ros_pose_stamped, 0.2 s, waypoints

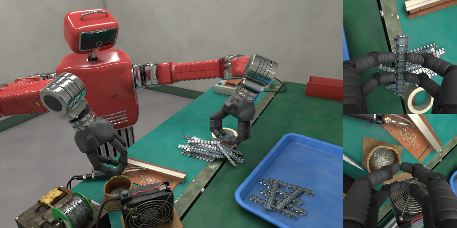R 636 79 121, -3 36 -93, -8 93 36, 0, tips 18 -6 146, 18 9 147, -18 6 146, -18 -6 146. L 571 401 106, -2 -40 -92, -83 -50 24, 14, tips 18 16 130, 18 -14 130, -18 -14 130, -18 15 131. Camera 1190 141 538, -88 14 -45, 19 98 -5
right_pose: {position: {x: 0.6362, y: 0.0794, z: 0.1213}, orientation: {x: 0.045, y: -0.982, z: -0.185, w: 0.009}}
right_gripper: {position: 0.0000}
right_thumb: {thumb_x: 0.0185, thumb_y: -0.0058, thumb_z: 0.1463}
right_index: {index_x: 0.0184, index_y: 0.0087, index_z: 0.1465}
right_middle: {middle_x: -0.0184, middle_y: 0.0058, middle_z: 0.1459}
right_ring: {ring_x: -0.0184, ring_y: -0.0058, ring_z: 0.1459}
left_pose: {position: {x: 0.5705, y: 0.4011, z: 0.1064}, orientation: {x: 0.862, y: -0.465, z: 0.086, w: 0.185}}
left_gripper: {position: 0.0138}
left_thumb: {thumb_x: 0.0184, thumb_y: 0.0157, thumb_z: 0.1303}
left_index: {index_x: 0.0184, index_y: -0.0141, index_z: 0.1304}
left_middle: {middle_x: -0.0184, middle_y: -0.0143, middle_z: 0.1304}
left_ring: {ring_x: -0.0184, ring_y: 0.0154, ring_z: 0.1308}

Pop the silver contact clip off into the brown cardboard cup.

right_pose: {position: {x: 0.6487, y: 0.0666, z: 0.1112}, orientation: {x: 0.045, y: -0.988, z: -0.147, w: 0.009}}
right_thumb: {thumb_x: 0.0185, thumb_y: 0.0023, thumb_z: 0.1423}
right_index: {index_x: 0.0184, index_y: -0.0034, index_z: 0.1415}
right_middle: {middle_x: -0.0184, middle_y: -0.0033, middle_z: 0.1416}
right_ring: {ring_x: -0.0184, ring_y: 0.0033, ring_z: 0.1416}
left_pose: {position: {x: 0.5882, y: 0.4498, z: 0.0982}, orientation: {x: 0.874, y: -0.460, z: 0.063, w: 0.144}}
left_gripper: {position: 0.0000}
left_thumb: {thumb_x: 0.0184, thumb_y: 0.0115, thumb_z: 0.1281}
left_index: {index_x: 0.0184, index_y: -0.0074, index_z: 0.1268}
left_middle: {middle_x: -0.0184, middle_y: -0.0074, middle_z: 0.1267}
left_ring: {ring_x: -0.0184, ring_y: 0.0072, ring_z: 0.1265}
